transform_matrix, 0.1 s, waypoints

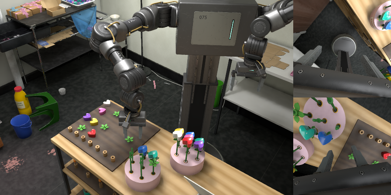R 550 -354 172, 0 -1 -100, 5 -100 1, 51. L 365 130 321, 0 0 -100, 0 -100 0, 110. Camera 1430 -232 1043, -80 -6 -60, -8 100 0
right matrix: 0.999 0.047 0.003 0.550 0.047 -0.999 -0.006 -0.354 0.003 0.006 -1.000 0.172; gripper: 0.051
left matrix: 1.000 0.001 -0.001 0.365 0.001 -1.000 -0.001 0.130 -0.001 0.001 -1.000 0.321; gripper: 0.110

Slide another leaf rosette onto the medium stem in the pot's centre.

right matrix: 1.000 0.013 0.003 0.499 0.013 -1.000 -0.006 -0.398 0.003 0.006 -1.000 0.157; gripper: 0.052
left matrix: 1.000 0.001 0.000 0.365 0.001 -1.000 -0.001 0.131 0.000 0.001 -1.000 0.321
